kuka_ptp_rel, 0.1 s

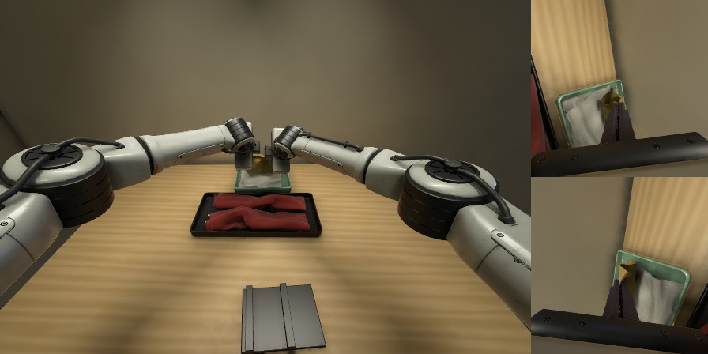R joints 89 1 -101 39 63 -40 -38, 808 -24 86, 77 14 -62, -62 -1 -78, 3. L joints 93 4 -104 47 -119 48 150, 796 58 102, 77 -2 -64, 64 1 77, 2. Torso joints 315. Base. Head 0 34. Camera 158 0 453, 82 0 -57, 0 -100 0

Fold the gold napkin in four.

R: PTP_REL {A1 0.27, A2 -0.05, A3 -0.08, A4 -0.27, A5 -1.21, A6 0.85, A7 0.77}
R: GRIP(5.6)
L: PTP_REL {A1 0.20, A2 -0.64, A3 -0.02, A4 -1.32, A5 -0.77, A6 -0.68, A7 -0.12}
L: GRIP(0.7)
